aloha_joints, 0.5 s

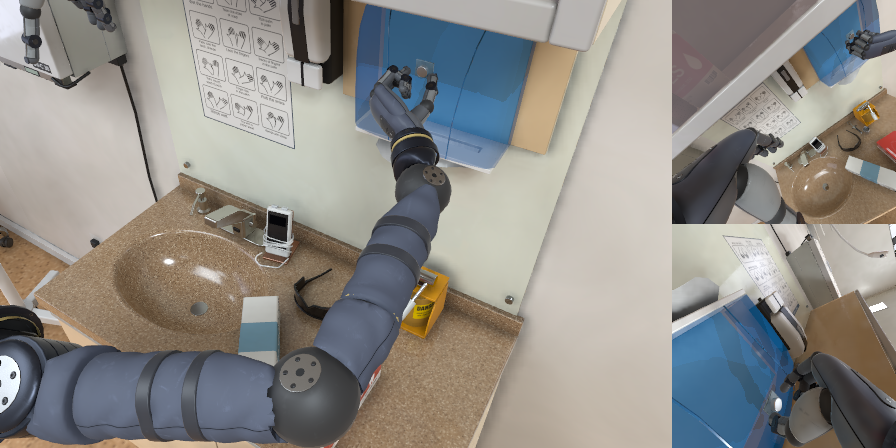R joints 123 68 -117 79 -148 -31 152, 689 -391 645, 94 0 34, 0 100 0, 17, tips 15 25 124, 15 69 125, 6 44 74, -10 40 66, -21 39 60. L joints 157 8 -90 70 117 -103 65, 372 -31 744, 0 0 -100, -100 0 0, 96, tips 15 12 123, 21 -106 124, 4 -106 125, -13 -107 122, -28 -104 102. Torso joints 867. Camera -34 -695 1042, 63 39 -67, 53 -85 0
[2.731, 0.132, -1.574, 1.217, 2.036, -1.800, 1.139, 1.00, 0.015, 0.012, 0.123, 0.021, -0.106, 0.124, 0.004, -0.106, 0.125, -0.013, -0.107, 0.122, -0.028, -0.104, 0.102, 2.150, 1.182, -2.049, 1.381, -2.578, -0.534, 2.657, 0.17, 0.015, 0.025, 0.124, 0.015, 0.069, 0.125, 0.006, 0.044, 0.074, -0.010, 0.040, 0.066, -0.021, 0.039, 0.060, 0.867]

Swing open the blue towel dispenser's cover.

[2.731, 0.134, -1.575, 1.220, 2.035, -1.798, 1.141, 1.00, 0.015, 0.012, 0.123, 0.021, -0.106, 0.124, 0.004, -0.106, 0.125, -0.013, -0.107, 0.122, -0.028, -0.104, 0.102, 2.146, 1.143, -2.060, 1.330, -2.558, -0.552, 2.656, 0.18, 0.015, 0.025, 0.124, 0.015, 0.069, 0.125, 0.006, 0.044, 0.073, -0.010, 0.041, 0.066, -0.021, 0.040, 0.059, 0.868]
